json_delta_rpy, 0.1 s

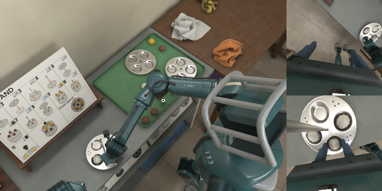R 495 29 41, 21 -13 -97, -55 -84 -1, 44. L 495 308 303, 0 0 -100, 0 -100 0, 110. Base. Camera 232 401 1292, 15 -49 -86, -96 -28 -1

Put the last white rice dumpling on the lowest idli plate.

{"right": {"position": {"x": -2.5, "y": -12.3, "z": 10.1}, "rotation": {"roll": 0.0, "pitch": 0.0, "yaw": 1.7}}}
